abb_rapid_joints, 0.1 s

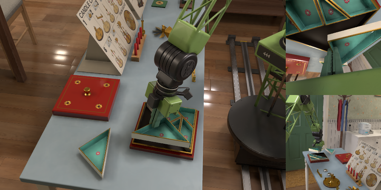R joints -4 38 106 -4 19 8, 894 53 865, 28 0 -96, 1 100 0, 2. Torso joints 554. Base. Camera 1245 539 1574, -39 -61 -69, -84 55 -1
MoveAbsJ [-4.0,38.4,106.4,-3.6,18.9,7.9], vmax, fine, tool0;
g_MoveTo 2.4;
Set_torso [553.8];
Set_base [0.0,0.0,0.0];

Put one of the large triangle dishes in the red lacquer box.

MoveAbsJ [-3.7,38.7,107.9,-3.7,17.4,7.8], vmax, fine, tool0;
g_MoveTo 0.0;
Set_base [0.0,0.1,0.0];
